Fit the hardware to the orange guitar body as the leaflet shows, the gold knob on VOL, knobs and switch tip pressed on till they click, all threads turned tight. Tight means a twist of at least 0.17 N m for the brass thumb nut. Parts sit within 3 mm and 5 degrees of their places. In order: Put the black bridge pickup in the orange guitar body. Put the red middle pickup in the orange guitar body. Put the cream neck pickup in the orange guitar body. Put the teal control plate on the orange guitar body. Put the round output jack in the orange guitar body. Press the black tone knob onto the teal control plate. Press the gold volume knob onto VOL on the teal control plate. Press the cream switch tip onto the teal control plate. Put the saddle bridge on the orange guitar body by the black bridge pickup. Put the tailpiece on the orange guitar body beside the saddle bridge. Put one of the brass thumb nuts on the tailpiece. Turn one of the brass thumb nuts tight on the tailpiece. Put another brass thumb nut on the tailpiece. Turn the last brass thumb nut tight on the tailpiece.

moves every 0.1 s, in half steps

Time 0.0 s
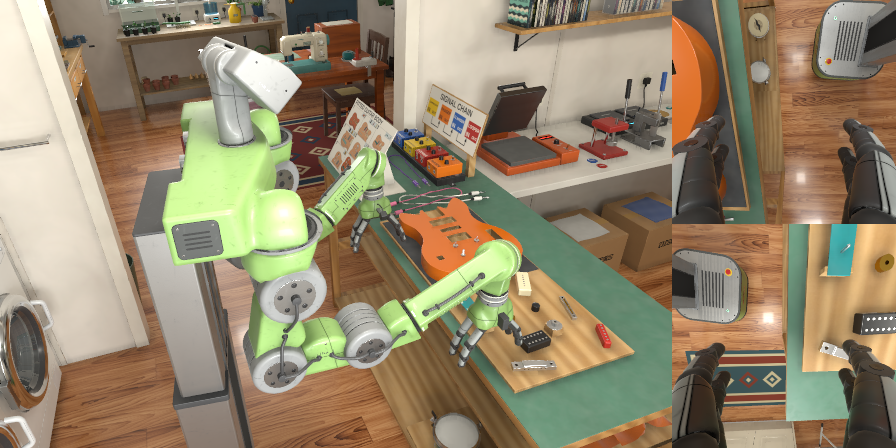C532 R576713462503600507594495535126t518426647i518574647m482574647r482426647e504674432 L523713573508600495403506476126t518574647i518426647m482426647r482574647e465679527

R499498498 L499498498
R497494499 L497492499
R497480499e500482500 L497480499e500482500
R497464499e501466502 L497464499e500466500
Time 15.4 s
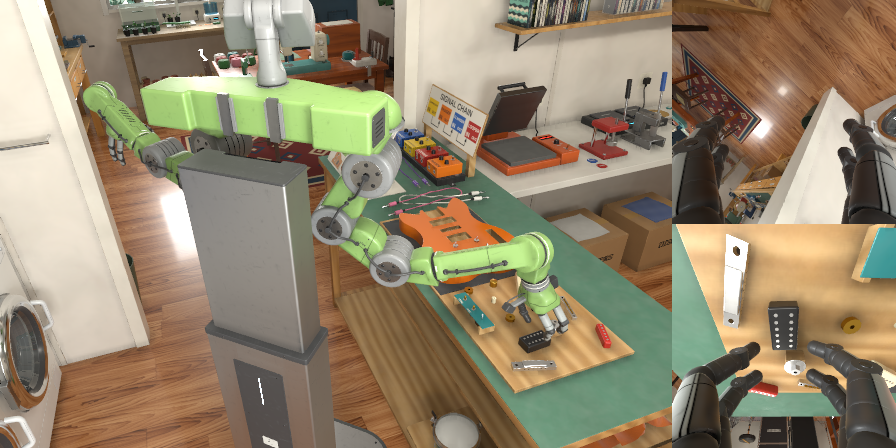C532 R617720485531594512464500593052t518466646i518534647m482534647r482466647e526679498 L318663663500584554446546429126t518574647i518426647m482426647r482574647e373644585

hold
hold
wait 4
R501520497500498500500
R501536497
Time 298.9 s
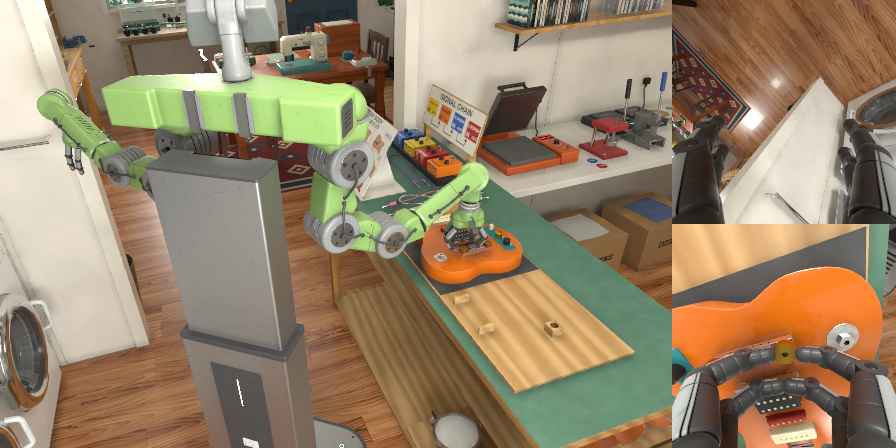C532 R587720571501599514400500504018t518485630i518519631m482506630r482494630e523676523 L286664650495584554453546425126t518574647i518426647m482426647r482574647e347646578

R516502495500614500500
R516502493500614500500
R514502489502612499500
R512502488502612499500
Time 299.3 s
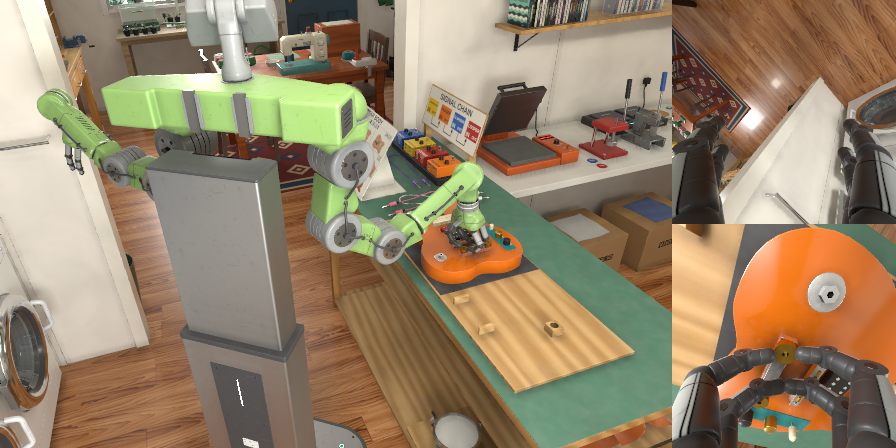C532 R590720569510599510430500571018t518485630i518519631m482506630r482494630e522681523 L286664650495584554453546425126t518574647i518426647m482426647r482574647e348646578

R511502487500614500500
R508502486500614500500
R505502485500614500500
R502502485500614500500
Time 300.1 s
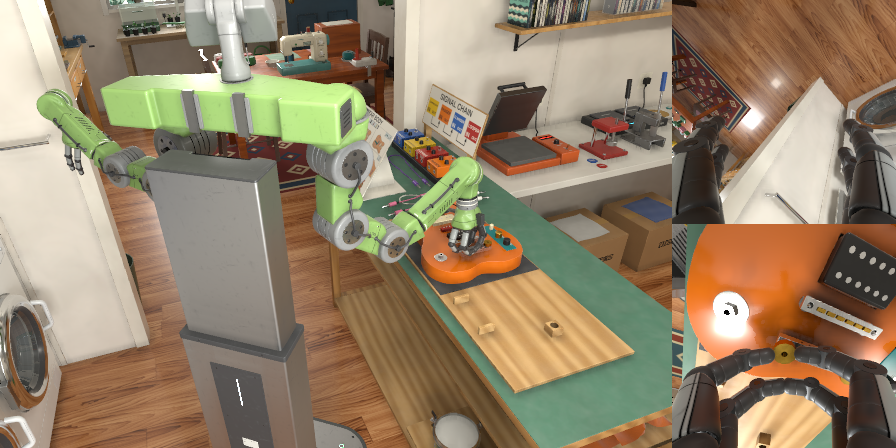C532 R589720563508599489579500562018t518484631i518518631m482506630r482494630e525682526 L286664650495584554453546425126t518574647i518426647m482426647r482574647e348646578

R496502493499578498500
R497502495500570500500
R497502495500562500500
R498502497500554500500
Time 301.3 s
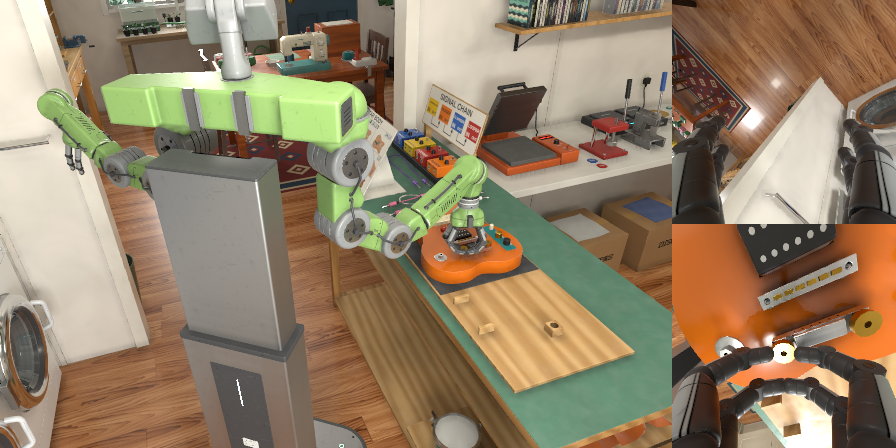C532 R586719562499599487600500496019t519483631i518518631m482506630r482494630e526680527 L286664650495584554453546425126t518574647i518426647m482426647r482574647e348646578

hold
hold
R502500499500500500500
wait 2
Rm500482487r500518487
Rt500510494i500487493m500489492r500511492
Rt500502499i500497499m500499499r500501499
Rt500499500i500501500m500502500r500498500
Rt500498500i500502500m500503500r500497500
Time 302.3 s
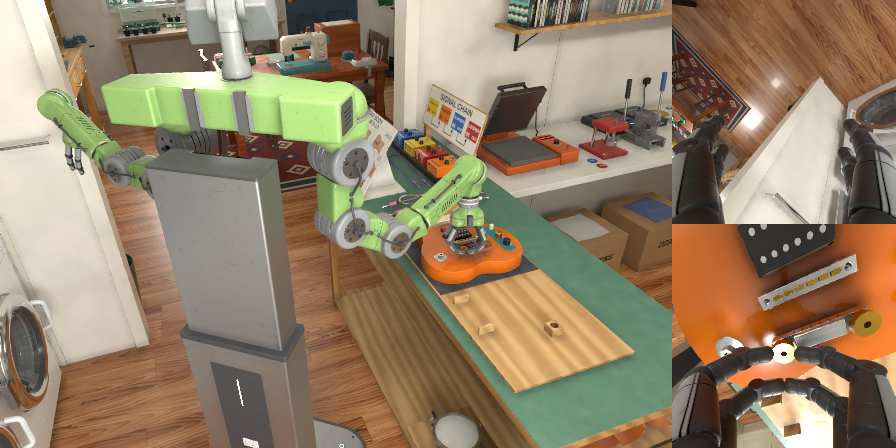C532 R586719562499599487600500496020t519483631i518518631m482507630r482493630e526680527 L286664650495584554453546425126t518574647i518426647m482426647r482574647e347646578

Rt500497500i500503500m500504500r500496500
Rt500497500i500503500
Rt500494500i500507500m500510501r500490501
Rt500493500i500508500m500515501r500485501
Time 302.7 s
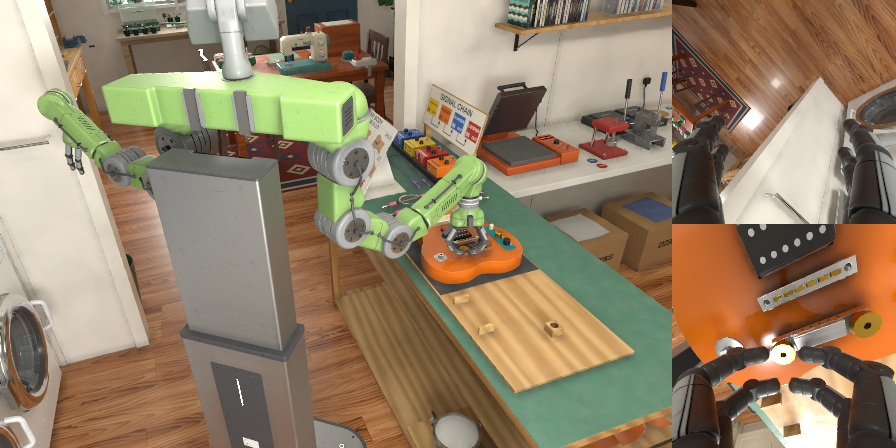C532 R586719562499599487600500496031t519477631i518524631m482515630r482486630e526680527 L287664650495584554453545425126t518574647i518426647m482426647r482574647e347646578

Rt500497500i500505500
Ri500501500m500507500
Ri500498500m500502500r500498500
Ri500497500
hold
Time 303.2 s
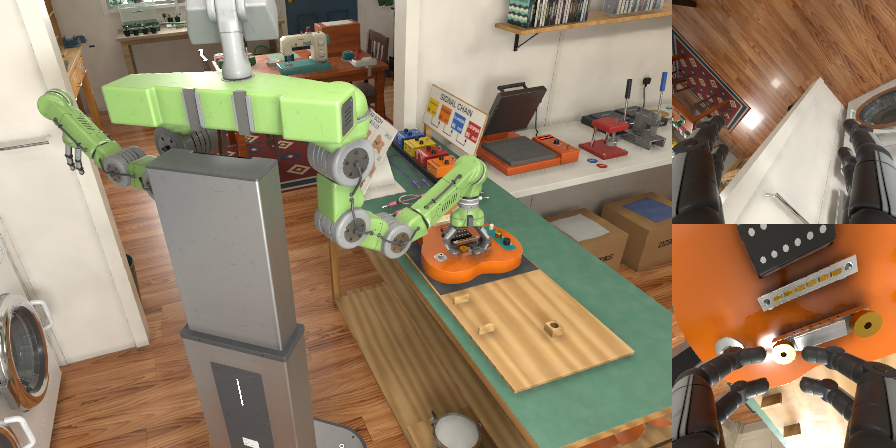C532 R586719562499599487600500496033t519476631i518525631m482524631r482476631e526680527 L286664650495584554453546425126t518574647i518426647m482426647r482574647e347646578

hold
R504498495498490501500
R507496496497474499500e497488499 Le500502500
R511494498500450500500
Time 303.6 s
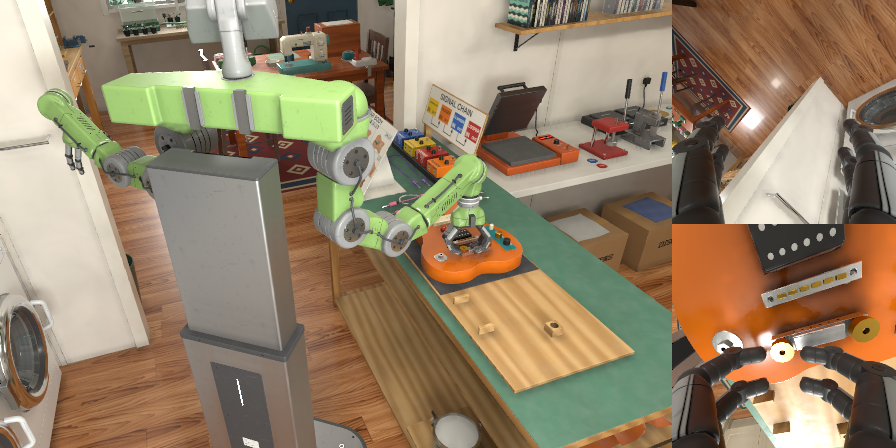C532 R587719562501599485599500510033t519476631i518524631m482524631r482476631e526678527 L287664650495584554453546425126t518574647i518426647m482426647r482574647e347646578

R512496500500430500500
R510498501500422500500
R509500504502422499500
R510502506502424499500
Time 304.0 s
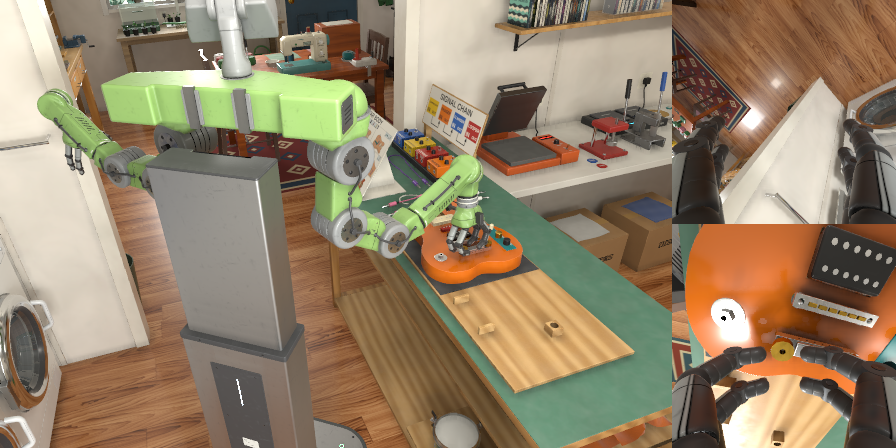C532 R589719563509599489577500564033t519476631i518524631m482524631r482476631e524679526 L286664650495584554453546425126t518574647i518426647m482426647r482574647e347646578

R510502506500426500500
R507502503500438500500
R504504502500456500500
R503506501500472500500
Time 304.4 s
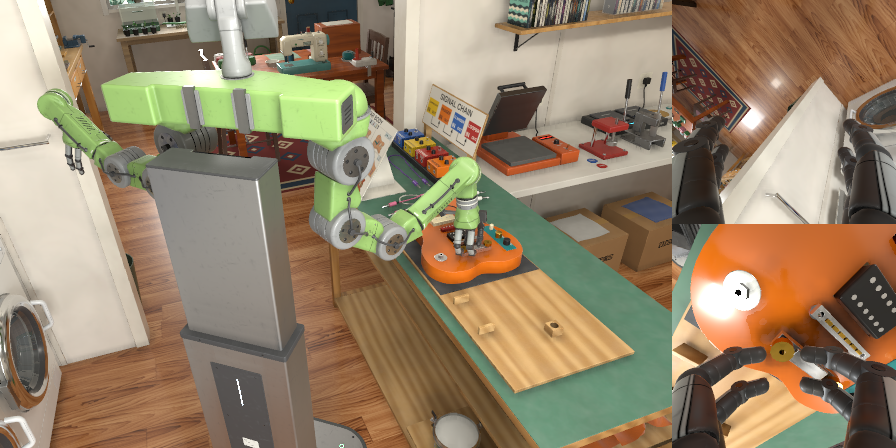C532 R590719564513599493545500589033t519476631i518524631m482524631r482476631e523679525 L286664650495584554453546425126t518574647i518426647m482426647r482574647e347646578

R502506499500484500500
hold
hold
hold
Rt499505500i500495500m500495500r500505500
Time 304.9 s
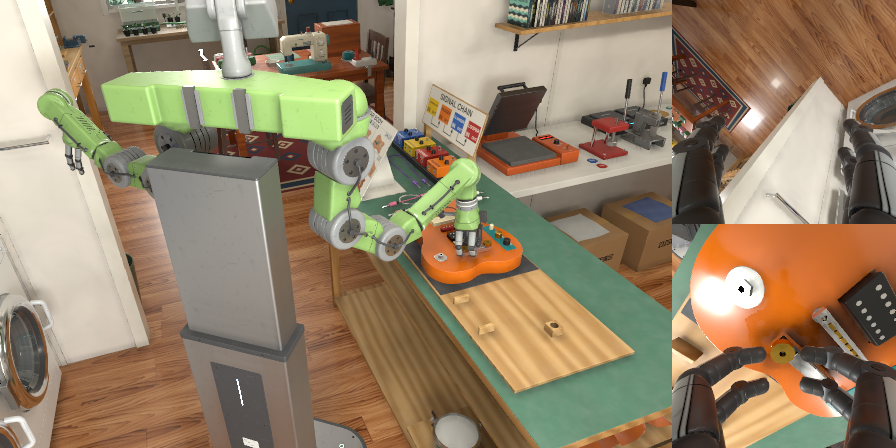C532 R590720564513599494541500591032t519476631i518524631m482524631r482476631e522680525 L286664650495584554453546425126t518574647i518426647m482426647r482574647e347646578

hold
Ri500495500m500495500r500505500
Rt500503500i500495500m500495500r500505500
Rt500498500i500495500m500495500r500505500
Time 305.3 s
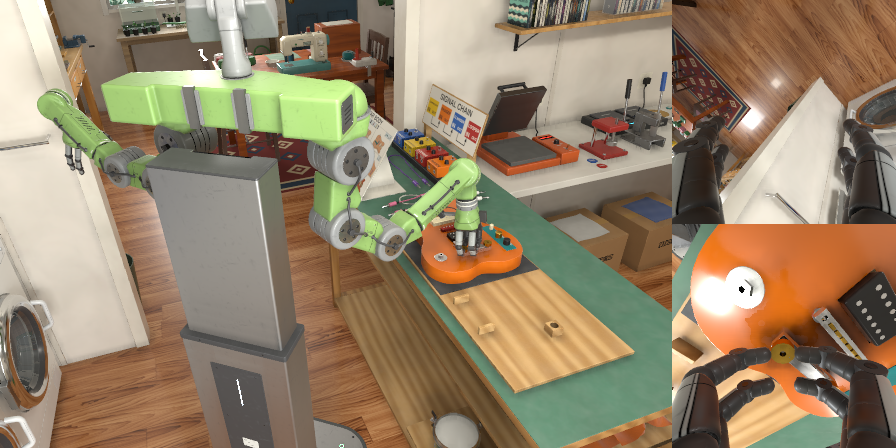C532 R590720564513599494541500591022t518480631i518518631m482517631r482483631e522680525 L286664650495584554453546425126t518574647i518426647m482426647r482574647e347646578

R502500499i500500499m500495500r500505500
Ri500500499m500495500r500505500
Rm500495500r500505500
Rt500499499m500495500r500505500
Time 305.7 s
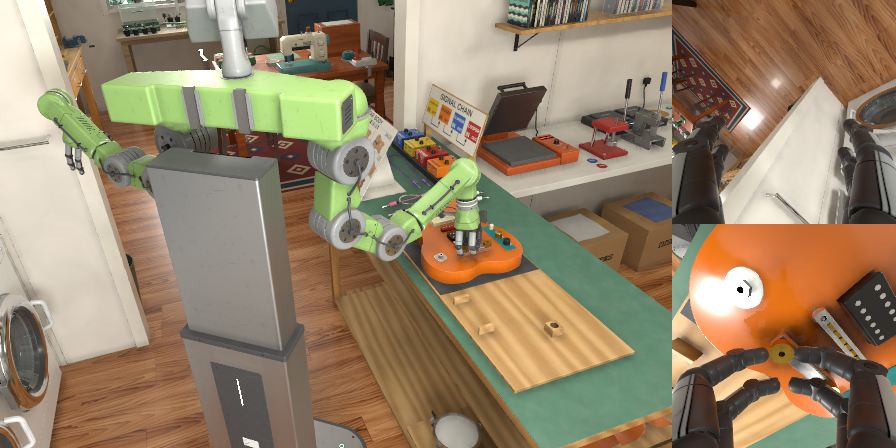C532 R591720565513599494541500591024t518478631i518518631m482511631r482489631e522680525 L287664650495584554453545425126t518574647i518426647m482426647r482574647e347646578

Rm500495500r500505500
Rm500495500r500505500
R501500497t500503500m500497500r500503500
Rt500509498i500491496m500493495r500507495
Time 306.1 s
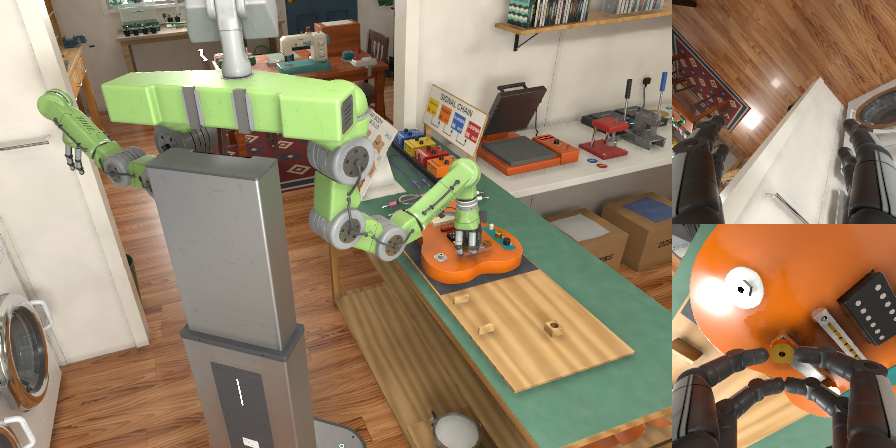C532 R590720565513599494541500591023t518479630i518518630m482507631r482493631e522680525 L286664650495584554453546425126t518574647i518426647m482426647r482574647e347646578

Rt500515494i500483491m500485489r500515489
Rt500516492i500479487m500481485r500519485
Rm500482487r500518487
R501500497501506502500t501515492i500478487m500481487r500519487
R500500496500520500500
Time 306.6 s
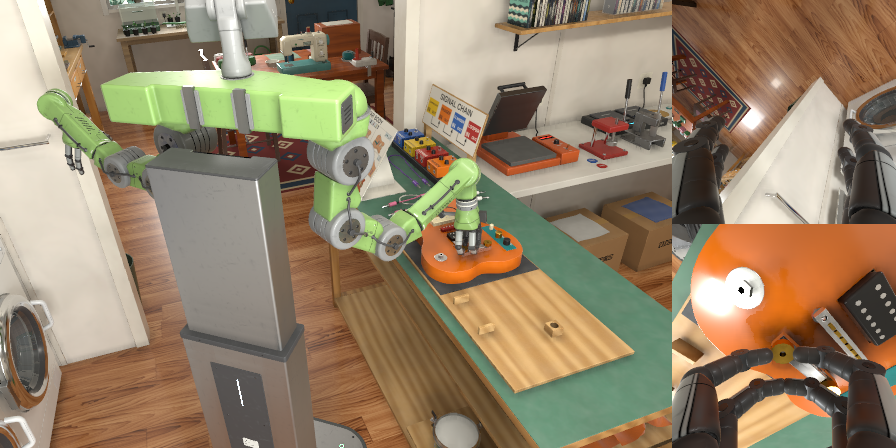C532 R590720564513599494542500591019t518482630i518517630m482506629r482494629e523680525 L286664650495584554453546425126t518574647i518426647m482426647r482574647e347646578

R499500494500540500500
R497502490500562500500
R497502490500566500500
R497502490500552500500
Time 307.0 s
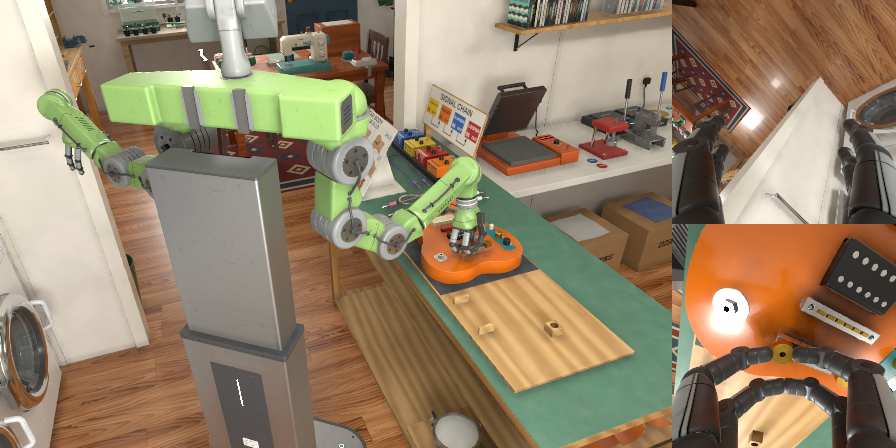C532 R589720563510599489573500568018t519482631i518516630m482506630r482494630e524680526 L286664650495584554453546425126t518574647i518426647m482426647r482574647e347646578

R496504493500546500500
R495504491500556500500
R495504491500550500500
R499504494500526500500
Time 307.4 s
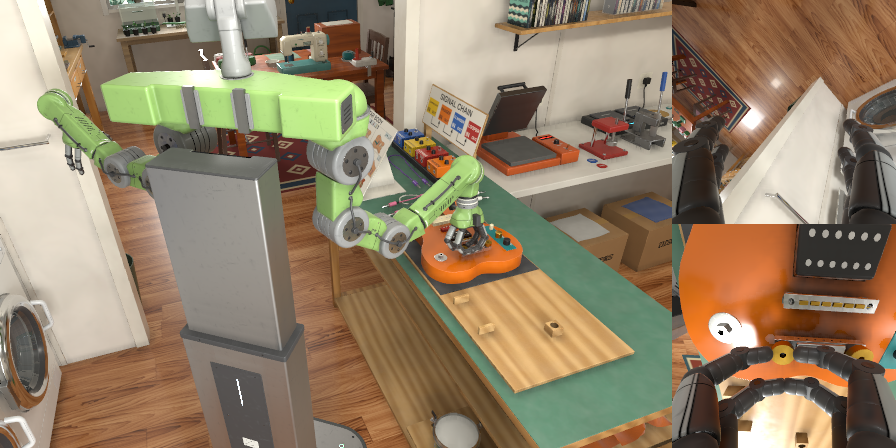C532 R588719563505599487593500538019t519482631i518517630m482506630r482494630e525680527 L286664650495584554453545425126t518574647i518426647m482426647r482574647e347646578

R500504493
hold
hold
R502500496500500500500
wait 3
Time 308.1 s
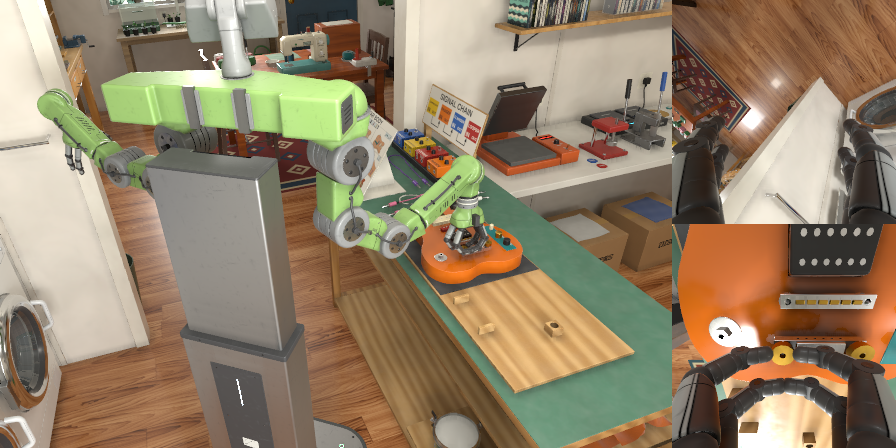C532 R588719563505599487594500535018t519482631i518517631m482506630r482494630e525680527 L286664650495584554453546425126t518574647i518426647m482426647r482574647e347646578

R501500497500500500500
hold
Rt499515491i501478487m500481486
Rr500519486
Rt499511494i500483491m500487491r500513491
Rt500503498i500495498m500497498r500503498
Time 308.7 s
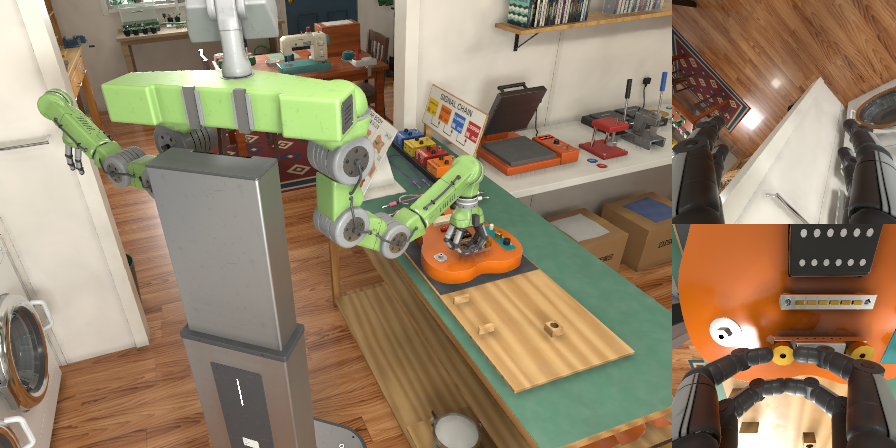C532 R587719563505599487594500535018t518482631i518517631m482506630r482494630e525679527 L286664650495584554453546425126t518574647i518426647m482426647r482574647e347646578

Rt501499500i500501500m500502500r500498500
Rt501498500m500503500r500497500
Rt500497500i500502500m500504500r500496500
Rt500497500i500503500
Rt500495500i500507500m500508500r500492500
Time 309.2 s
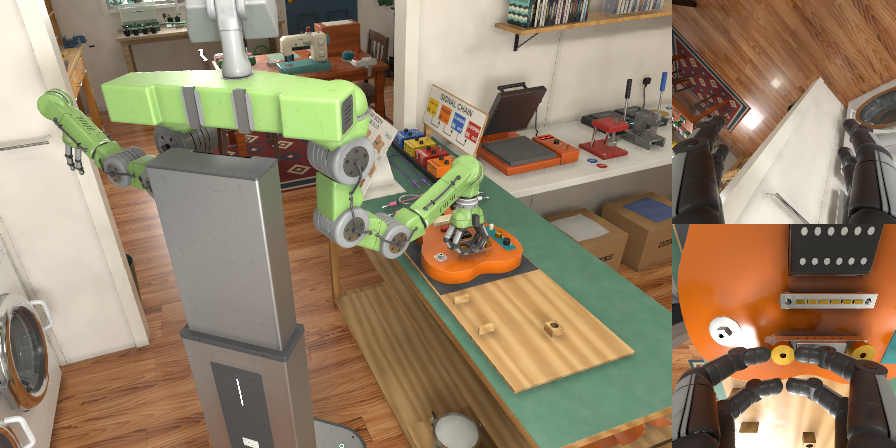C532 R588719563505599487594500535023t519479631i518519631m482510630r482490630e525680527 L287664650495584554453546425126t518574647i518426647m482426647r482574647e347646578

Rt500493501i500509500m500515501r500485501
Rt500496500i500506500
Rt499500499i500501500
Ri500498500m500503500r500497500
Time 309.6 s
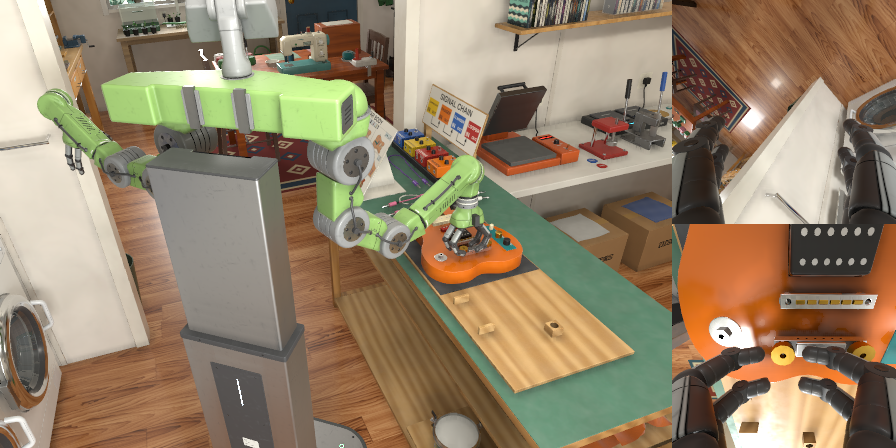C532 R587719563505599487594500535036t519474631i518526631m482523631r482476631e525680527 L286664650495584554453546425126t518574647i518426647m482426647r482574647e347646578

hold
hold
hold
R502482496500502500500t500497501i500503500m500503500r500497500
R502464492499500498500t500492501i500509501m500509501r500491501
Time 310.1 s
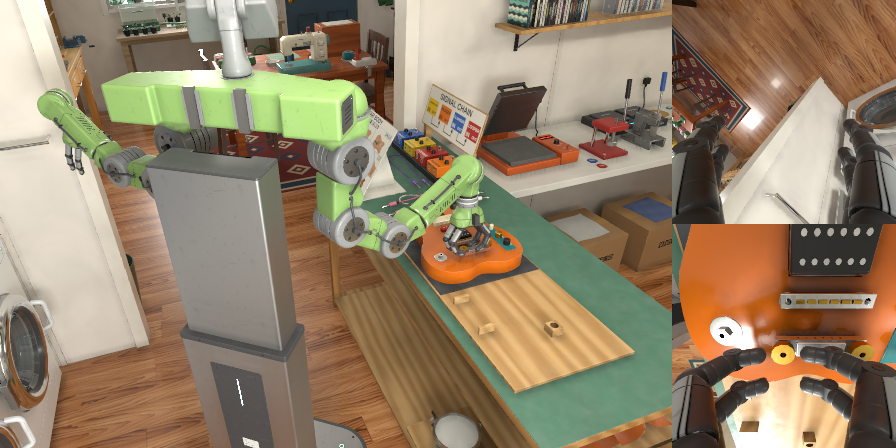C532 R588718563505599487594500535034t518475630i518524631m482525631r482475631e525679527 L287664650495584554453545425126t518574647i518426647m482426647r482574647e347646578

R506450490502488496500t500492501
R509442488503476493500t500495501
R521440476505460485500
R532444467507448480500
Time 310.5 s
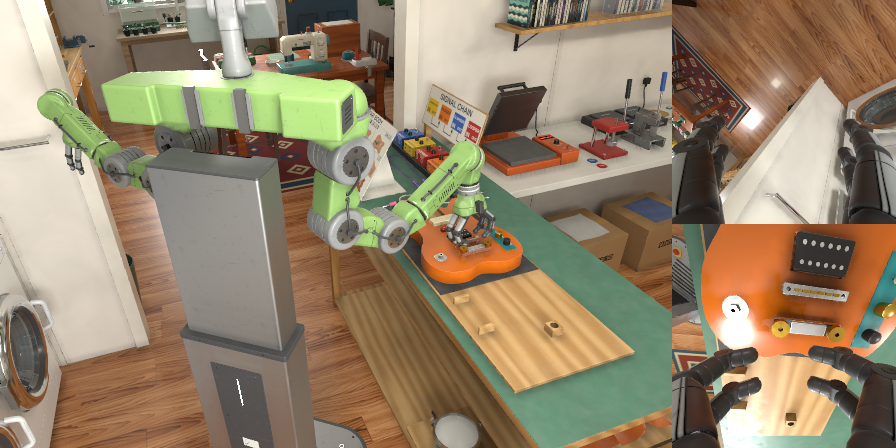C532 R590706560514599491586493551050t518467632i518532632m482533632r482467632e524675525 L286664650495584554453545425126t518574647i518426647m482426647r482574647e347646578

R546456463503440477500
R559470462498438473500
R565484461494438474500
R565490461488440477500
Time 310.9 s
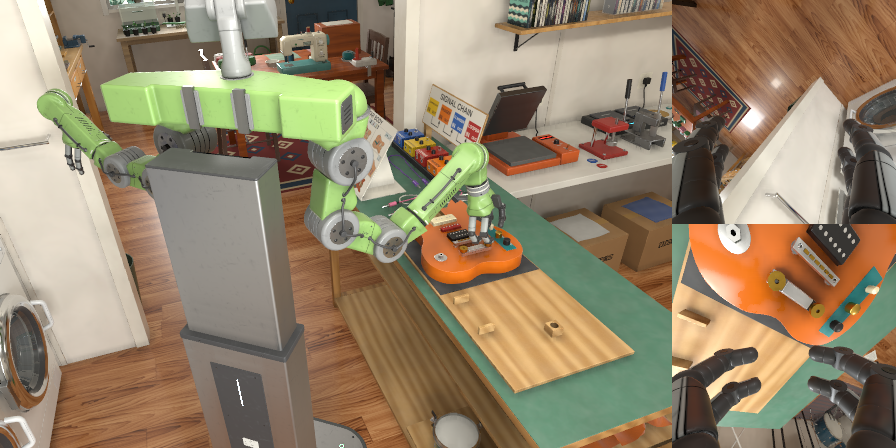C532 R602699552533594502551480584050t518467632i518533632m482533632r482467632e523678520 L286664650495584554453546425126t518574647i518426647m482426647r482574647e347646578

R559494455484440477500
R550496447481440479500
R528498437479442484500
R508500432479448489500
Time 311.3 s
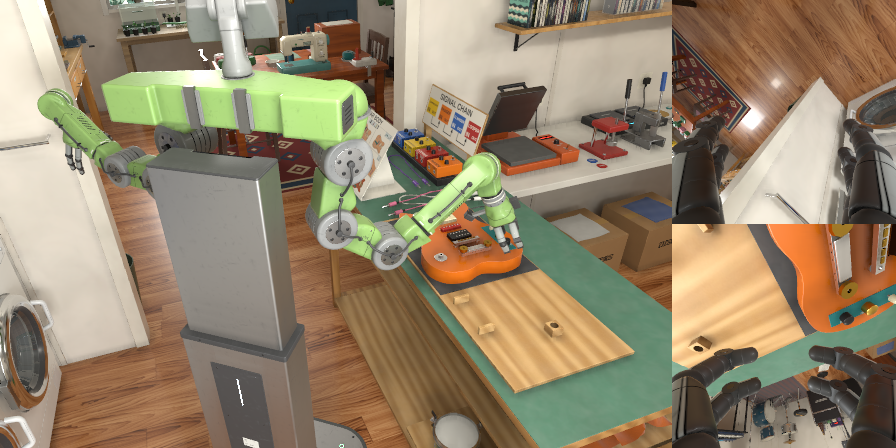C532 R613697542544589507506489599050t518467632i518533632m482533632r482467632e522680516 L287664650495584554453545425126t518574647i518426647m482426647r482574647e347646578

R495500440484462496500
R488502453488474500500
R490504468492484502500
R494504478495492503500
